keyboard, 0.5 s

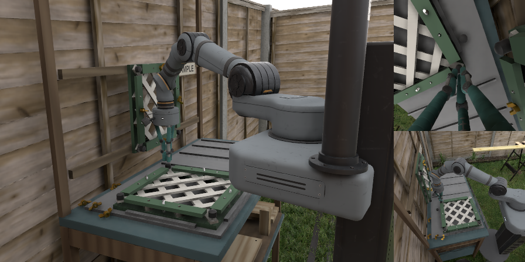R -120 392 1251, 1 100 0, -99 1 16, 10. Base. Camera 476, 0 22 98, 100 1 0

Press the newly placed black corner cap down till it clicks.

> a1 f20 j1
